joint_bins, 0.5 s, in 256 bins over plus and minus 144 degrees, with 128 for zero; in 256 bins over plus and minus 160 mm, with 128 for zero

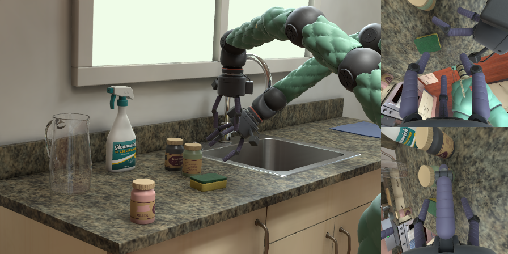R joints -3 44 17 72 50 19 -62, 750 -20 89, 52 53 -67, 38 -85 -38, 87. L joints -18 50 5 58 -20 75 -150, 655 31 181, -1 0 -100, 9 -100 -1, 68. Torso joints 268. Camera -488 1496 511, 65 -74 -18, -74 -67 5

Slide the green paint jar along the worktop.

128 129 128 128 128 128 128 217 128 128 128 128 128 128 127 170 128
